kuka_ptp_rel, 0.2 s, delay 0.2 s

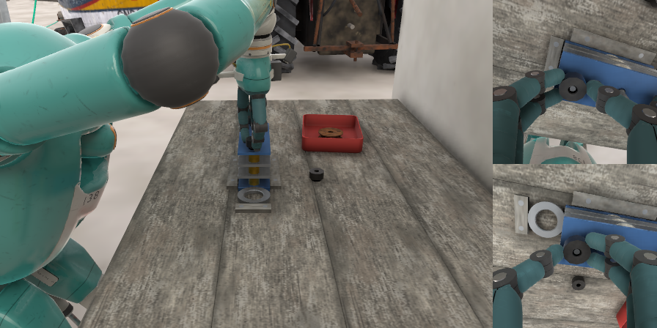R joints 132 55 -74 106 110 -93 -23, 452 -49 99, 0 4 -100, -25 97 4, 21, tips 0 -19 145, 12 18 146, -12 20 146. L joints 135 60 -79 109 -67 90 3, 450 71 98, -1 -4 -100, 25 -97 4, 21, tips 0 19 146, 12 -18 146, -12 -19 146. Torso joints 341. Base. Camera 476 -784 385, -5 91 -42, 100 4 -2

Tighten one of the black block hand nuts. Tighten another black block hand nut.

R: PTP_REL {A1 -2.46, A2 -0.82, A3 3.32, A4 -0.22, A5 -1.44, A6 -2.15, A7 -23.99}
R: GRIP(27.8)
R: SET_index({index_x 0.0, index_y 1.0, index_z 0.1})
L: PTP_REL {A1 1.49, A2 0.35, A3 -2.22, A4 -0.17, A5 1.09, A6 -1.53, A7 23.56}
L: GRIP(29.0)
